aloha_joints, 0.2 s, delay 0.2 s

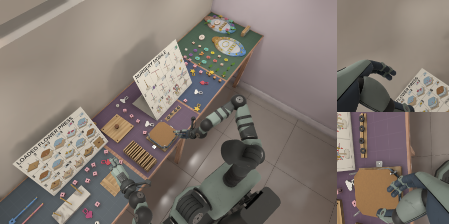R joints 106 35 72 130 60 33 128, 480 -59 125, 72 63 -28, 0 -40 -91, 34, tips 12 16 104, 20 63 105, 5 63 106, -8 34 56. L joints 156 101 83 139 73 15 -54, 421 369 386, 71 0 -71, -71 -1 -71, 63, tips 12 -1 105, 20 -77 105, 5 -77 106, -8 -34 55. Torso joints 672. Base. Camera 29 432 1407, 40 -36 -84, -62 -78 4
[2.728, 1.766, 1.446, 2.426, 1.265, 0.263, -0.949, 0.78, 0.012, -0.001, 0.105, 0.020, -0.077, 0.105, 0.005, -0.077, 0.106, -0.008, -0.034, 0.055, 1.844, 0.612, 1.257, 2.274, 1.040, 0.568, 2.232, 0.42, 0.012, 0.016, 0.104, 0.020, 0.063, 0.105, 0.005, 0.063, 0.106, -0.008, 0.034, 0.056, 0.672, 0.000, 0.000, 0.000]

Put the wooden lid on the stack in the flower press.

[2.728, 1.768, 1.445, 2.427, 1.264, 0.264, -0.951, 0.79, 0.013, -0.001, 0.105, 0.020, -0.076, 0.105, 0.005, -0.077, 0.106, -0.008, -0.034, 0.056, 1.857, 0.662, 1.233, 2.127, 0.938, 0.478, 1.613, 0.48, 0.012, 0.014, 0.104, 0.020, 0.065, 0.105, 0.005, 0.065, 0.105, -0.008, 0.034, 0.056, 0.672, 0.000, 0.000, 0.000]
